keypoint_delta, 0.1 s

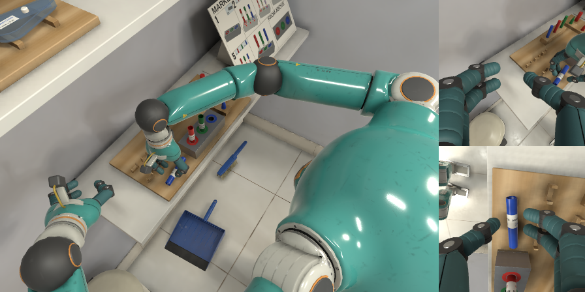R -148 729 432, 1 100 2, -91 0 41, 29, tips 0 -24 145, 12 22 146, -12 22 147. L -286 567 295, -21 57 79, 97 2 24, 29, tips 0 24 145, 12 -23 146, -12 -22 146. Base. Camera 790, -1 82 57, 100 2 0

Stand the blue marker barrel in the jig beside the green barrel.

R500501501503499498495499501t500499500i500500500m500500500 L500500500504500501496500499t500500500i500499500m500500500 B500500500
